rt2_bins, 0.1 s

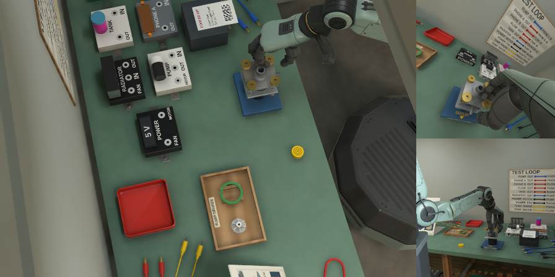R 474 -364 136, 0 1 -100, 77 -63 -1, 32, tips 19 30 149, 29 75 146, 8 88 150, -13 48 79. Base. Camera 1051 163 1591, -20 -29 -94, -83 56 1

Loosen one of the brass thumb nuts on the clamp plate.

0 128 128 128 128 128 128 159 128 128 128 128 129 128 128 127 128 128 128 128 128 128 128
